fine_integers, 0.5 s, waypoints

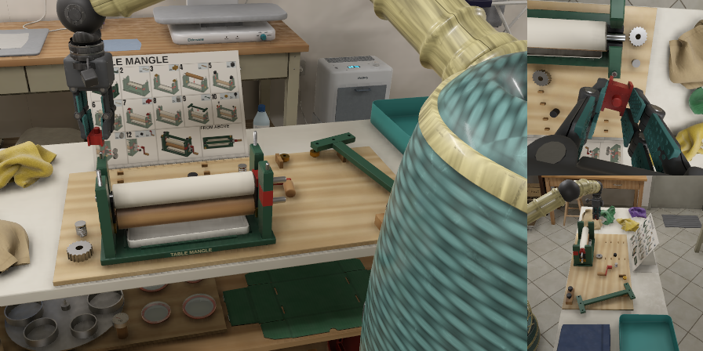R 882 -214 250, 0 1 -100, 85 53 0, 30. Base. Camera 65 462 706, 46 -74 -49, -84 -54 2
88196,-21358,25028,-15249,-27359,-129,2967,0,0,0

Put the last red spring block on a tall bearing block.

83013,-16298,24854,-12216,-28855,-112,1990,6,1,0
